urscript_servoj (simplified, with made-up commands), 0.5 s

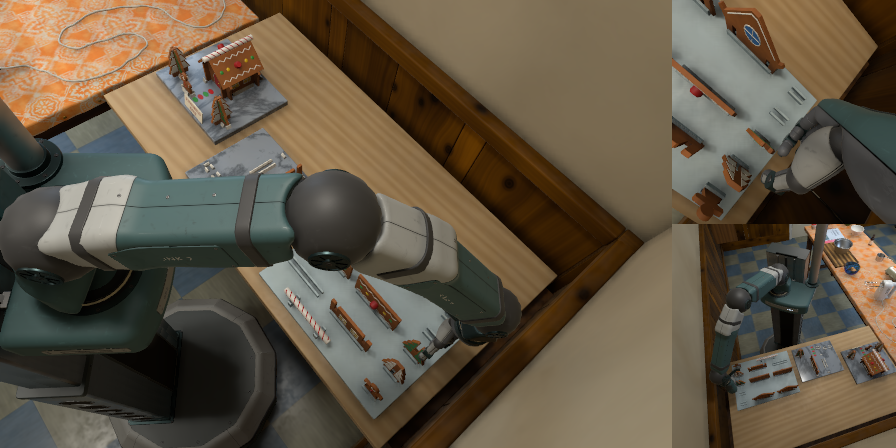R joints 7 65 74 41 -44, 605 -80 119, -48 -36 -80, 64 48 -60, 10, tips 16 22 125, 20 49 107, 6 44 68. Torso joints 827. Base. Camera 340 -249 998, 10 45 -89, 100 -5 8
servoj([0.1235, 1.1333, 1.2847, 0.7237, -0.7675])
rq_move(229)
set_thumb([0.016, 0.022, 0.125])
set_index([0.020, 0.049, 0.107])
set_middle([0.006, 0.044, 0.068])
set_torso([0.827])
set_base([0.000, 0.000, 0.0000])

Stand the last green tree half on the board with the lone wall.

servoj([0.1181, 1.2350, 1.2097, 0.6969, -0.7621])
rq_move(224)
set_thumb([0.016, 0.019, 0.125])
set_index([0.019, 0.050, 0.107])
set_middle([0.006, 0.044, 0.069])
set_base([0.000, 0.000, -0.0001])
